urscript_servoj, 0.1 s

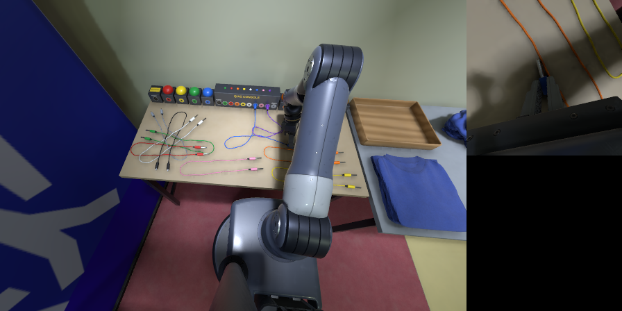R joints 4 61 76 -14 70 112, 470 -82 21, -45 -19 -87, -86 35 36, 12. Torso joints 498. Base. Head 5 62. Camera 6 159 729, 47 4 -88, 9 -100 0
servoj([0.0783, 1.0563, 1.3329, -0.2410, 1.2169, 1.9517])
rq_move(227)
set_torso([0.498])
set_base([0.000, 0.000, 0.0000])
set_head([0.0871, 1.0799])

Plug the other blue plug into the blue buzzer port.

servoj([0.0643, 0.9950, 1.4277, -0.2974, 1.0628, 2.0436])
rq_move(255)
